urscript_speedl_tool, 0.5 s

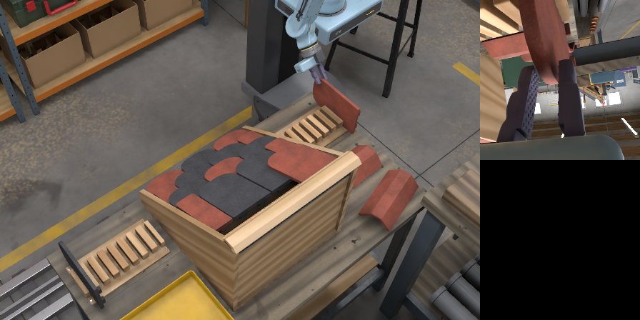R 316 1601 1531, 44 71 -55, 78 -1 62, 20. Base. Camera 1723, 1 81 59, 100 -2 0

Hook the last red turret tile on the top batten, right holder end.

speedl(in_tool([0.000, -0.007, 0.082, -0.01, 0.00, -0.01]), a=5)
rq_move(184)
set_base([0.000, 0.000, 0.000])
